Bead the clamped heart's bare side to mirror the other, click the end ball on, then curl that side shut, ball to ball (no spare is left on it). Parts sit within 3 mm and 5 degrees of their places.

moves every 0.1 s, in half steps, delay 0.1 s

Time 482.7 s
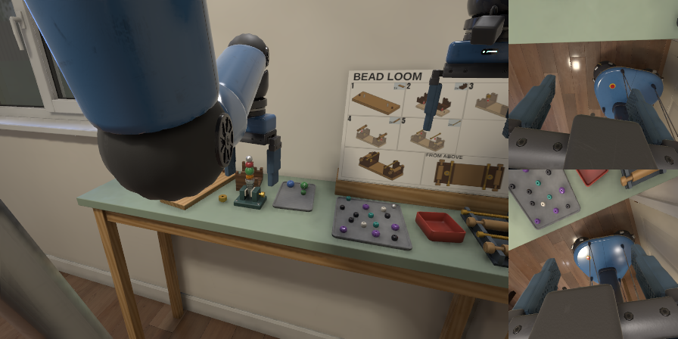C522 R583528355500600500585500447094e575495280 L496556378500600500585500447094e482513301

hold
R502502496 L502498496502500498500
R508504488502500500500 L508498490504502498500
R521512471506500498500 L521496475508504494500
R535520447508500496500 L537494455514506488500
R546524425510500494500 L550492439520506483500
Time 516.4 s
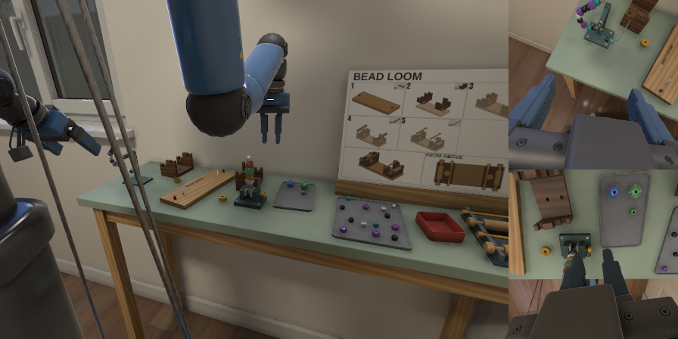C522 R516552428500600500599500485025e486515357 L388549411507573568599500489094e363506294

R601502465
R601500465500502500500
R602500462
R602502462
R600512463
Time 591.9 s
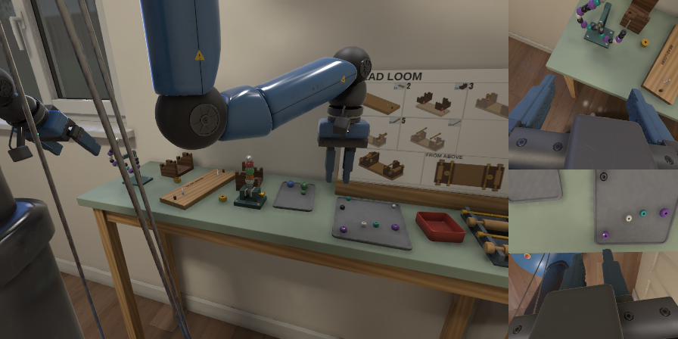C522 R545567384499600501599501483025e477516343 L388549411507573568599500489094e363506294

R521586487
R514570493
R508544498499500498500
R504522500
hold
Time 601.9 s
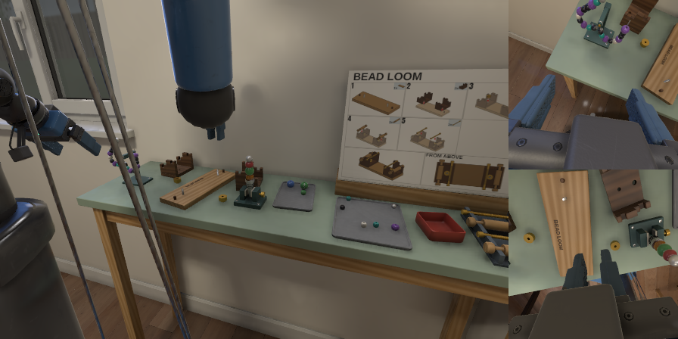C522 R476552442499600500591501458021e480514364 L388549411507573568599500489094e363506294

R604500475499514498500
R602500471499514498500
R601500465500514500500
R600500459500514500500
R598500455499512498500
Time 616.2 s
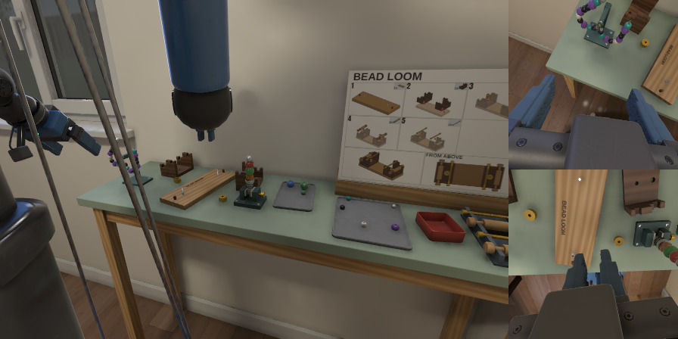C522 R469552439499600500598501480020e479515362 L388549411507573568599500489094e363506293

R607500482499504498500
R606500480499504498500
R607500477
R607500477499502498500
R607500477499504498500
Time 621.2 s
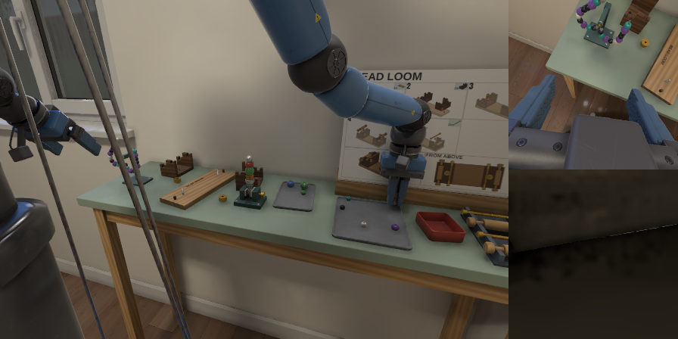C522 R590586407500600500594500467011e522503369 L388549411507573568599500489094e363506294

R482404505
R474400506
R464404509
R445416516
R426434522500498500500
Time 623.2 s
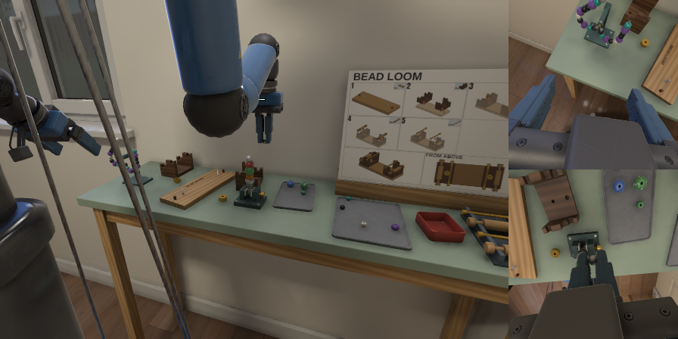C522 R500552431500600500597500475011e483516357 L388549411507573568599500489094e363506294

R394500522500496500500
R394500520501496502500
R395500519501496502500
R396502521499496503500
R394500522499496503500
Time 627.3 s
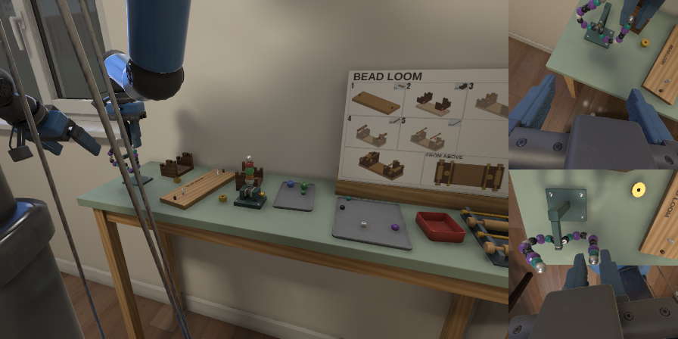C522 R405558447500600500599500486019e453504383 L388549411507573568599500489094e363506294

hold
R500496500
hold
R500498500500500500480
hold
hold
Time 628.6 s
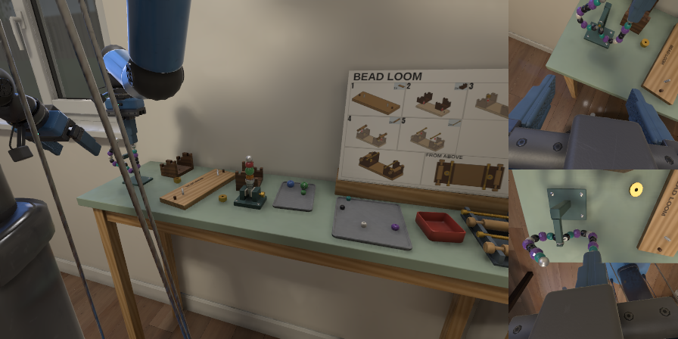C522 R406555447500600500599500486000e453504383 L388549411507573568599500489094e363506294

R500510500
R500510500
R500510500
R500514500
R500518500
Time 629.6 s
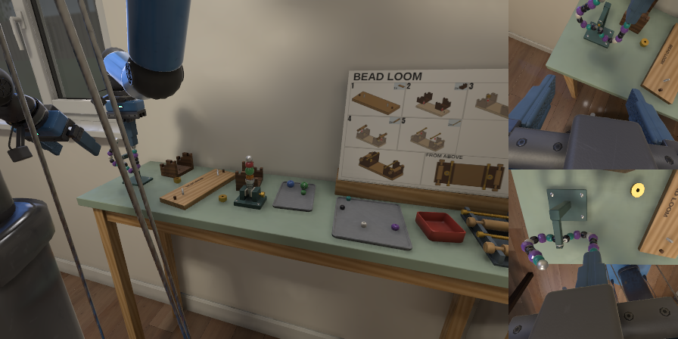C522 R405557447500600501599500486000e453503383 L388549410507573568599500489094e363506294

R502516499
R502504499
R508496498497506499500
R513492496500514500500
R521494492500522500500
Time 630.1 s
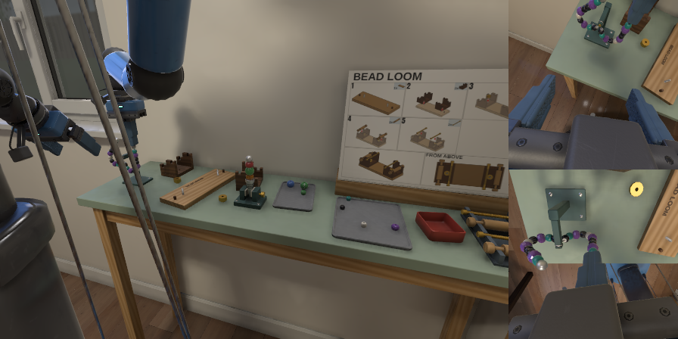C522 R406556447500600500599500483000e454504382 L387549411507573568599500489094e363506294

R525502492500524500500
R517514494500516500500
R506522499
R499516503
hold
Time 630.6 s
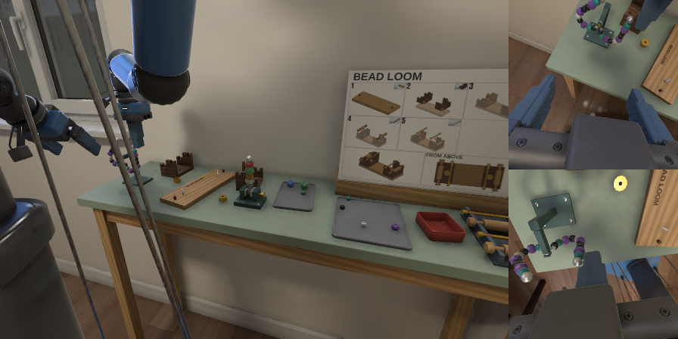C522 R411559445500600500595500469000e456506381 L388549411507573568599500489094e363506293

hold
hold
R497498499
R494498501
R490496503
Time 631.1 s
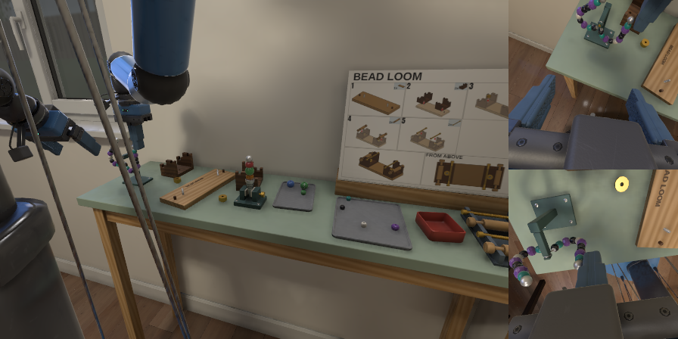C522 R410559446500600500595500470000e456505381 L388549411507573568599500489094e363506294

R488494504
R488492504
R487492505501500502500
R484492504
R482492505
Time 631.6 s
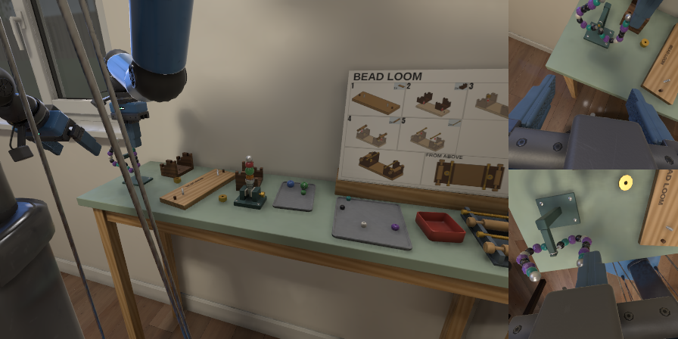C522 R408557447500600500595500470000e454504382 L388549411507573568599500489094e363506294

R482494505
R482494505
R482496505
R482498505
R482500505
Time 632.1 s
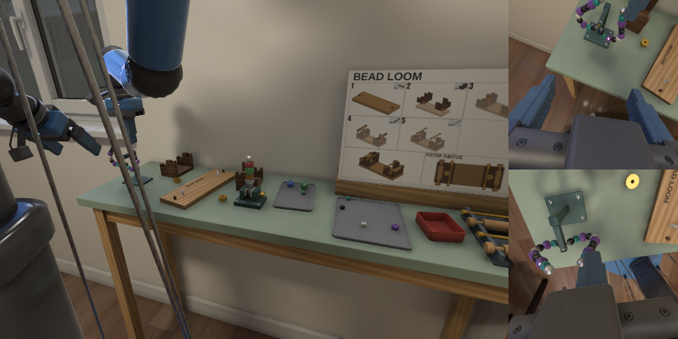C522 R404555448500600500595500469000e451502384 L388549411507573568599500489094e363506294

R482500505
R482500505
R482502505
R486502503
R490502503
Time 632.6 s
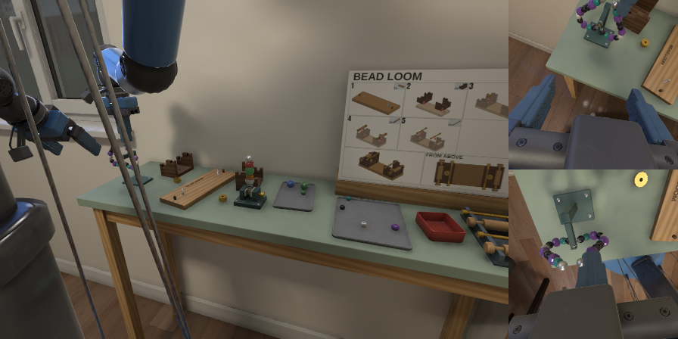C522 R400554449500600500595500470000e449500386 L388549411507573568599500489094e363506294

R492502502
R494502501
R494502501
R492502502
R492502502
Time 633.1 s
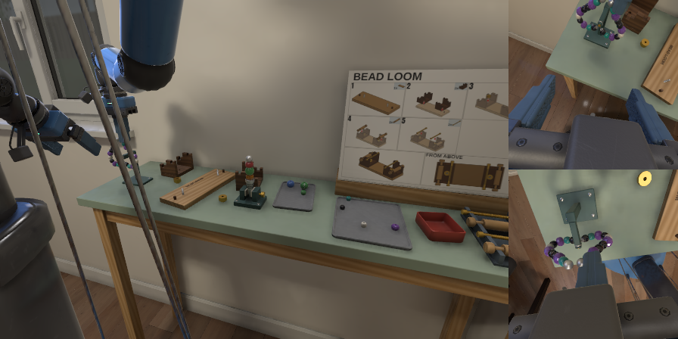C522 R399554449500600500595500469000e448499387 L388549411507573568599500489094e363506294

R492502502
hold
R496502500
hold
hold
R509500496
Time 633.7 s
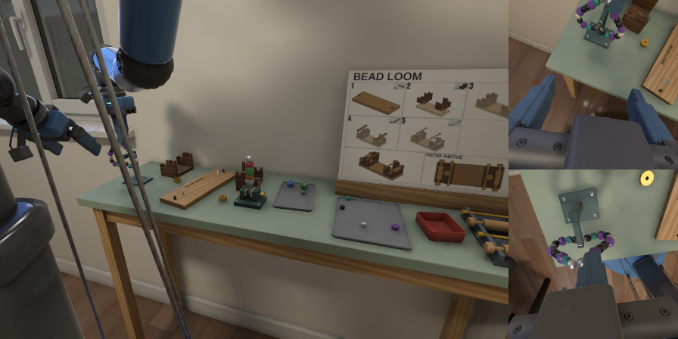C522 R398554450500600500595500469000e447499387 L388549411507573568599500489094e363506294

R519496493500496500527
R519496493500484500500
R515498495500472500500
R512498496500456500500
R510498497500442500500
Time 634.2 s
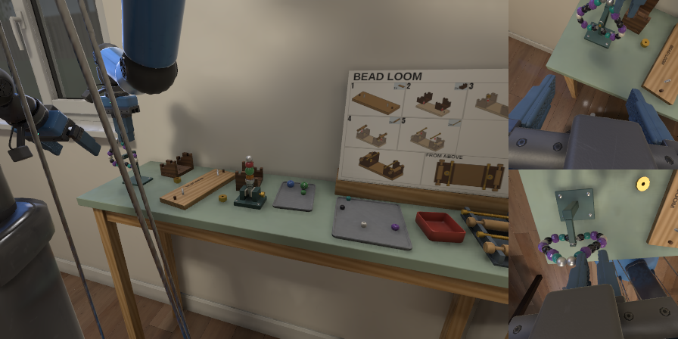C522 R401554448500600500599500485027e450501385 L388549411507573568599500489094e363506294

R510500497500438500500
R508500498500438500500
R507500496500438500500
R507500496500438500500
R510500497500438500500
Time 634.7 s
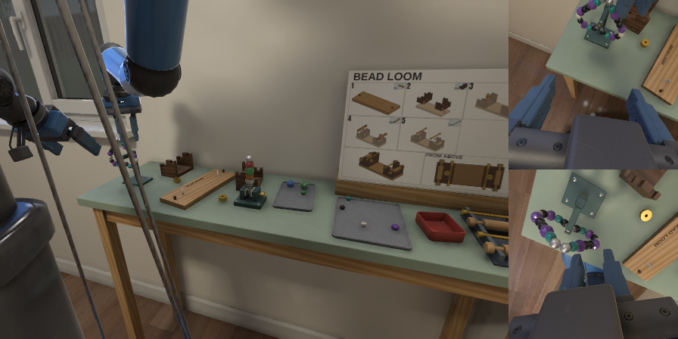C522 R404554448500600500590500543027e452503384 L388549411507573568599500489094e363506294

R510500497500436500500
R507500496500436500500
R505502497500438500500
R504502498500440500500
R504506498500446500500
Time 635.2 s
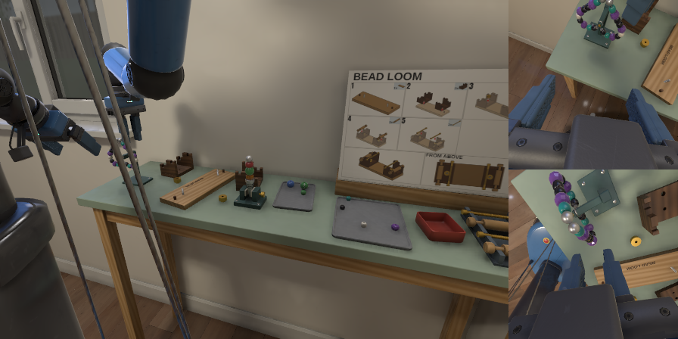C522 R406554447500600500550500587027e453504383 L388549411507573568599500489094e363506294

R504522498500466500500
R502540499500488500500
R500546500
R498542501
R498532501
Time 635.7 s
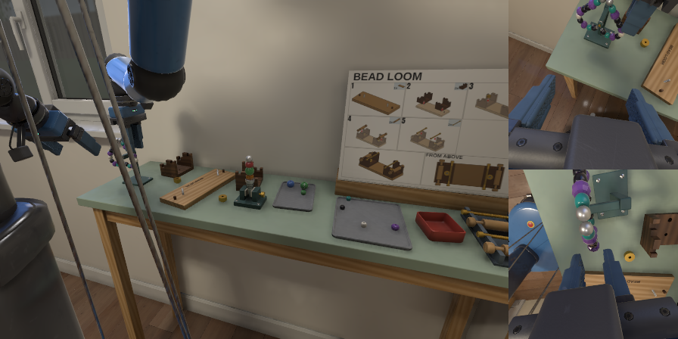C522 R406563447500600500530500595027e454504382 L388549411507573568599500489094e363506294

R500522500500500500487
R500510500
R500502500
hold
hold
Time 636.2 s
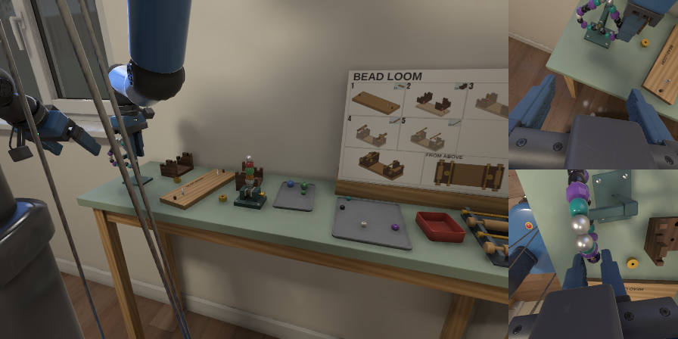C522 R406567447500600500530500595017e454504383 L388549411507573568599500489094e363506294

hold
R500500500499500498500
R502500499498500492500
R502498499496500488500
R502498499497500490500
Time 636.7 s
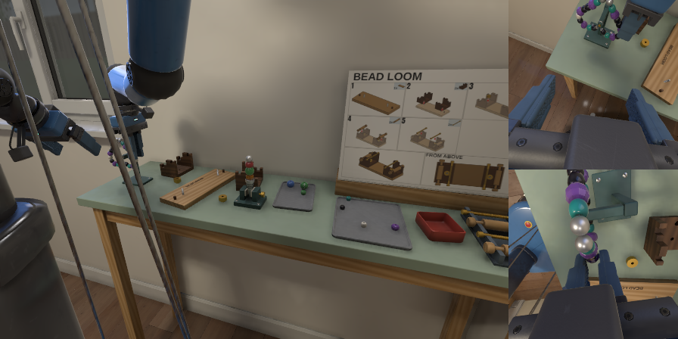C522 R406567447503600499530500595017e452502384 L388549411507573568599500489094e363506294

hold
hold
hold
R500500500500500500510
R500500500500500500509
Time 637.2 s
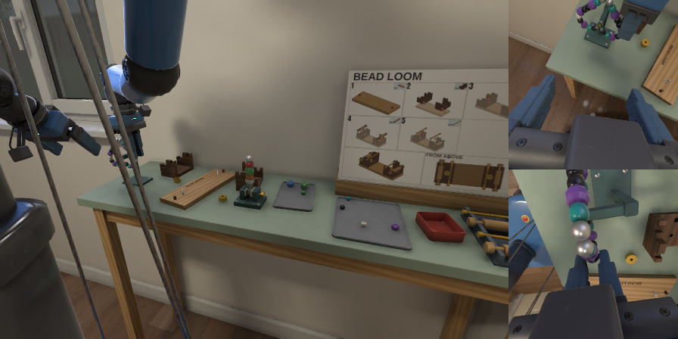C522 R406566447507600498530500595017e451502385 L388549411507573568599500489094e363506294

hold
hold
hold
hold
R504498498
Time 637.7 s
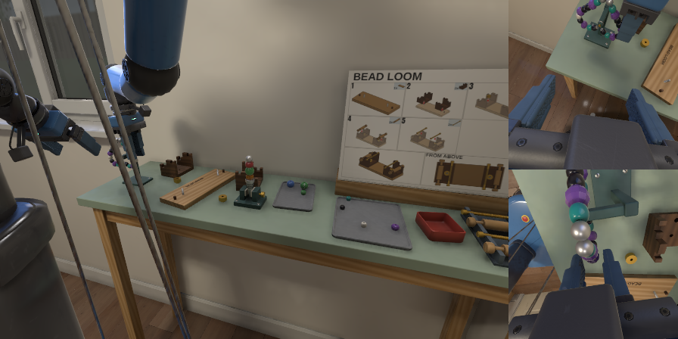C522 R406567447507600498530500595026e451502385 L388549411507573568599500489094e363506294

R507494496
R517490494500500500540
R527484491500500500540
R535478480500500500540
R538474465499500503540
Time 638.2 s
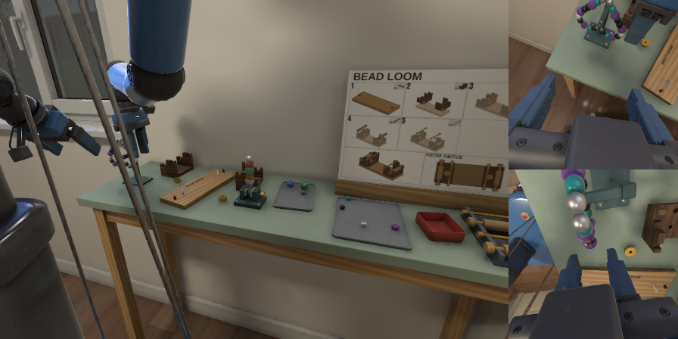C522 R412563444506600498530500595050e455505381 L388549411507573568599500489094e363506294

R543470452500500504540
R548466440503500505530
R548468436503500505500
R543472443501500506500
R531478460
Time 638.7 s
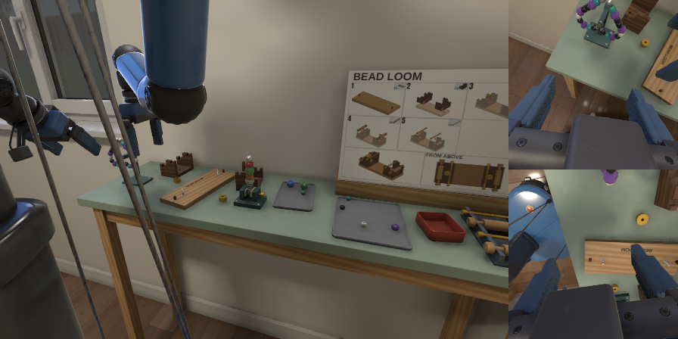C522 R424554429501600500530500595094e468513365 L388549411507573568599500489094e363506294

R518488478
R506496490
hold
hold
R500498500
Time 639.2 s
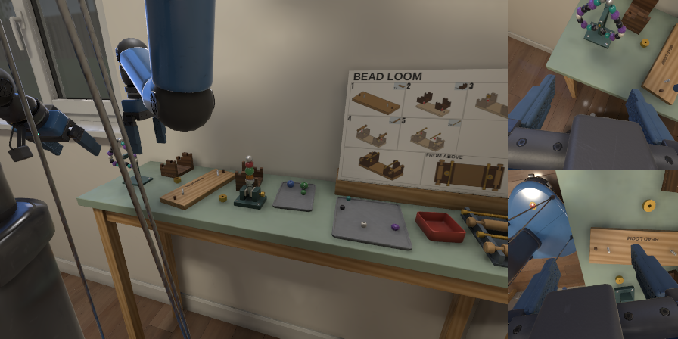C522 R427553426500600500530500595094e470514362 L388549411507573568599500489094e363506294

hold
R500500500501500502500
R500500500
hold
hold
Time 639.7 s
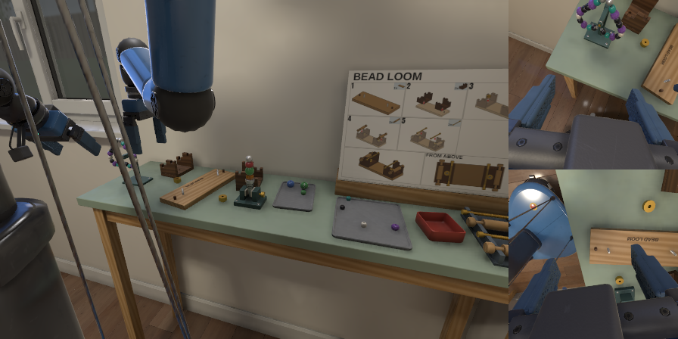C522 R427553426500600500530500595094e470514362 L388549411507573568599500489094e363506294

hold
hold
hold
hold
hold
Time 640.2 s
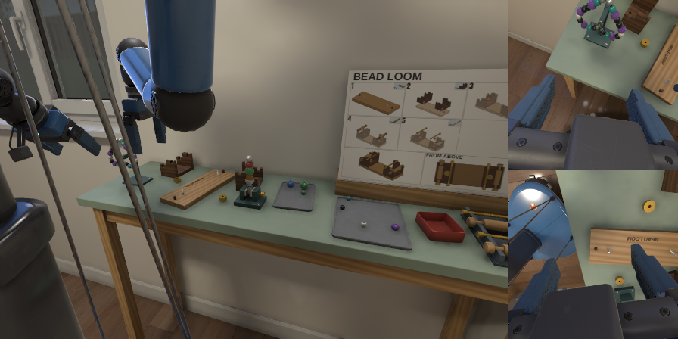C522 R427553426500600500530500595094e470514362 L388549411507573568599500489094e363506294

hold
hold
hold
hold
hold
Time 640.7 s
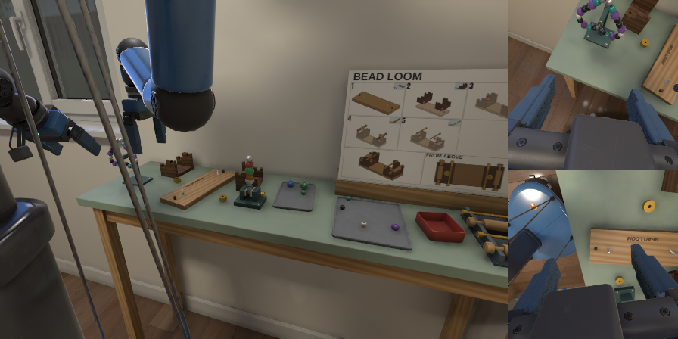C522 R427553426500600500530500595094e470514362 L388549411507573568599500489094e363506294

done
